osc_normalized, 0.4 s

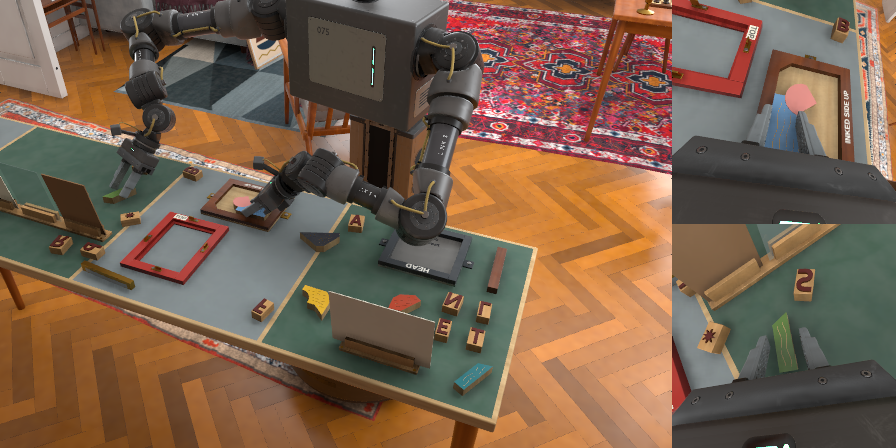R 534 -430 28, 68 -16 -72, -24 -97 0, 42. L 413 -91 34, 14 -72 -68, -98 -19 0, 34. Base. Camera 1334 754 959, -66 -43 -62, -55 84 0

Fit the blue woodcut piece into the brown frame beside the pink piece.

[0.000, 0.001, 0.003, 0.000, 0.000, 0.000, 0.68, 0.004, 0.000, -0.005, 0.000, 0.000, 0.000, 0.11, 0.000, 0.000, 0.000]
